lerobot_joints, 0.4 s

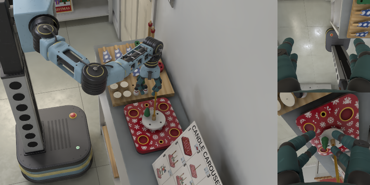R joints 83 62 -89 98 79 -95 54, 471 -350 153, -7 -20 -98, 95 -31 -1, 31, tips 19 -23 131, 19 23 131, -19 23 131, -19 -23 131. L joints 109 65 -88 117 -74 104 -37, 402 254 320, 0 0 -100, 0 -100 0, 112, tips 19 66 131, 19 -66 131, -19 -66 131, -19 66 131. Torso joints 727. Base. Camera 125 -1450 1475, 17 63 -76, 97 -22 4
{"right_j1.pos": 82.9, "right_j2.pos": 61.5, "right_j3.pos": -89.1, "right_j4.pos": 97.9, "right_j5.pos": 79.1, "right_j6.pos": -95.3, "right_j7.pos": 54.5, "right_grip.pos": 27, "right_thumb_x.pos": 18.6, "right_thumb_y.pos": -23.4, "right_thumb_z.pos": 131.4, "right_index_x.pos": 18.6, "right_index_y.pos": 23.3, "right_index_z.pos": 131.2, "right_middle_x.pos": -18.6, "right_middle_y.pos": 22.9, "right_middle_z.pos": 130.7, "right_ring_x.pos": -18.6, "right_ring_y.pos": -22.9, "right_ring_z.pos": 131.0, "left_j1.pos": 109.1, "left_j2.pos": 65.3, "left_j3.pos": -88.0, "left_j4.pos": 116.6, "left_j5.pos": -73.9, "left_j6.pos": 103.6, "left_j7.pos": -36.6, "left_grip.pos": 100, "left_thumb_x.pos": 18.6, "left_thumb_y.pos": 66.1, "left_thumb_z.pos": 131.0, "left_index_x.pos": 18.6, "left_index_y.pos": -66.1, "left_index_z.pos": 131.0, "left_middle_x.pos": -18.6, "left_middle_y.pos": -66.1, "left_middle_z.pos": 131.0, "left_ring_x.pos": -18.6, "left_ring_y.pos": 66.1, "left_ring_z.pos": 131.0, "t1.pos": 727.4, "forward.pos": 0.0, "left.pos": 0.0, "turn_left.pos": 0.0}

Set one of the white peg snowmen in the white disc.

{"right_j1.pos": 80.6, "right_j2.pos": 47.8, "right_j3.pos": -86.1, "right_j4.pos": 85.7, "right_j5.pos": 84.2, "right_j6.pos": -98.7, "right_j7.pos": 90.4, "right_grip.pos": 27, "right_thumb_x.pos": 18.6, "right_thumb_y.pos": -23.8, "right_thumb_z.pos": 131.5, "right_index_x.pos": 18.6, "right_index_y.pos": 23.8, "right_index_z.pos": 131.2, "right_middle_x.pos": -18.6, "right_middle_y.pos": 23.1, "right_middle_z.pos": 130.7, "right_ring_x.pos": -18.6, "right_ring_y.pos": -23.0, "right_ring_z.pos": 130.9, "left_j1.pos": 109.1, "left_j2.pos": 65.5, "left_j3.pos": -88.0, "left_j4.pos": 116.7, "left_j5.pos": -73.9, "left_j6.pos": 103.5, "left_j7.pos": -36.6, "left_grip.pos": 100, "left_thumb_x.pos": 18.6, "left_thumb_y.pos": 66.1, "left_thumb_z.pos": 131.0, "left_index_x.pos": 18.6, "left_index_y.pos": -66.1, "left_index_z.pos": 131.0, "left_middle_x.pos": -18.6, "left_middle_y.pos": -66.1, "left_middle_z.pos": 131.0, "left_ring_x.pos": -18.6, "left_ring_y.pos": 66.1, "left_ring_z.pos": 131.0, "t1.pos": 727.5, "forward.pos": -0.1, "left.pos": 0.0, "turn_left.pos": 0.0}
